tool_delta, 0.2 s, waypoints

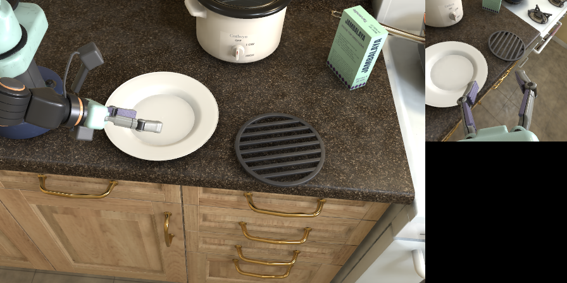R -98 509 414, 71 60 36, 66 -39 -64, 62. Camera 695, 2 81 59, 100 -2 0

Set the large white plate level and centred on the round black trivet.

R482480496497512478490
